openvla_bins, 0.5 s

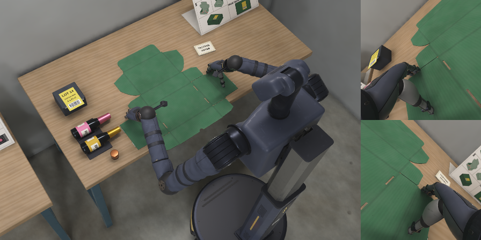R 181 -214 2126, 1 57 82, -60 -65 46, 96, tips 15 -12 123, 21 106 124, 4 108 125, -13 107 122, -28 104 102. L -190 12 1975, 1 57 82, 61 65 -46, 96, tips 15 12 123, 21 -106 124, 4 -108 125, -13 -107 122, -28 -104 102. Base. Camera 2502, 4 -52 -86

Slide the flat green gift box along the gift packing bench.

172 148 117 128 130 131 255 128 128 128 128 128 128 128 127 128 128 128 128 128 128 128 171 145 119 128 130 133 255 128 128 128 128 128 128 128 129 128 128 128 128 128 128 128 128 128 128
